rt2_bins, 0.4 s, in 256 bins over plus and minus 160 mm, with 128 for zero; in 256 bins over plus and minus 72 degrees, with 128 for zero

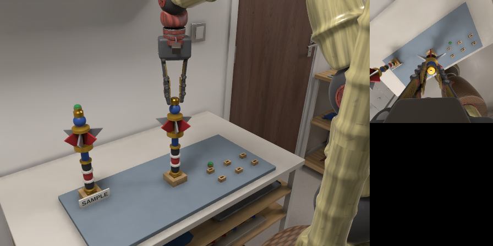R 595 33 1112, 0 0 -100, -44 -90 0, 26. Base. Camera -172 520 1471, 74 -51 -44, -56 -83 1

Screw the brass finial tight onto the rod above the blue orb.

0 127 128 128 128 127 42 254 128 128 128
